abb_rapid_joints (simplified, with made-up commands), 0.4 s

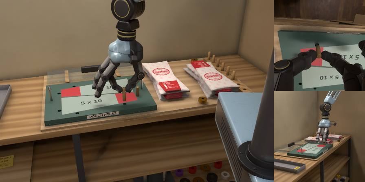R joints -30 37 24 111 -18 33 -42, 456 487 101, -3 8 -100, -29 95 9, 7, tips 0 -17 175, 30 94 176, 0 13 177, -30 96 176. Torso joints 570. Camera -432 396 582, 87 4 -49, 4 -100 -1
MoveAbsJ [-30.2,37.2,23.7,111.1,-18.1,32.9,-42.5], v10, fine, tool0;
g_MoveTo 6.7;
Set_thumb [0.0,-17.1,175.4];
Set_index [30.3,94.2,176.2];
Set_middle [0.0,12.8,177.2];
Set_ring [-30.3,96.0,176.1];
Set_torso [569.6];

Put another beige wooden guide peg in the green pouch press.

MoveAbsJ [-30.3,37.5,23.5,111.5,-18.4,31.8,-42.4], v20, fine, tool0;
g_MoveTo 0.0;
Set_thumb [0.0,-8.3,172.1];
Set_index [30.3,94.0,176.3];
Set_middle [0.0,-0.5,171.7];
Set_ring [-30.3,96.1,176.0];
